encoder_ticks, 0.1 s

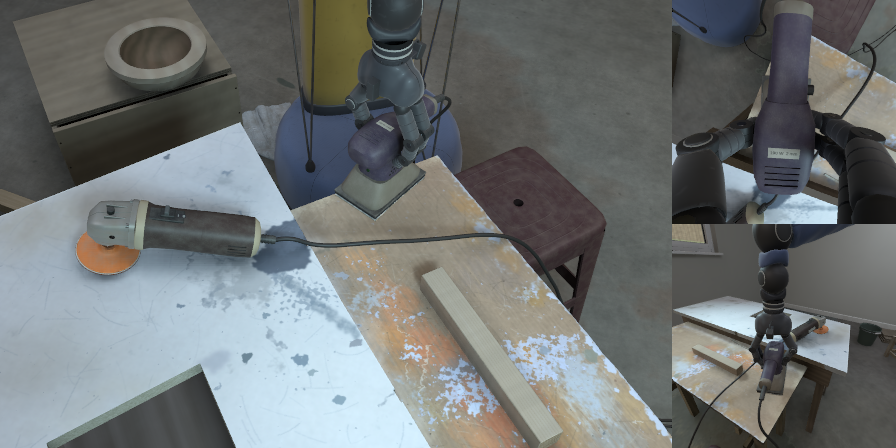R joints 98 37 -113 117 -71 -3 133, 647 -156 171, -1 0 -100, 81 58 0, 53, tips 0 -39 176, 15 35 178, -15 39 178. Torso joints 621. Camera 1474 -424 997, -62 14 -77, 22 98 0
3161,2463,759,3380,1245,2017,3562,53,0,-39,176,15,35,178,-15,39,178,621

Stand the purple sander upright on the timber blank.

3183,2466,768,3388,1231,2043,3569,38,0,-6,166,15,12,172,-15,11,171,622
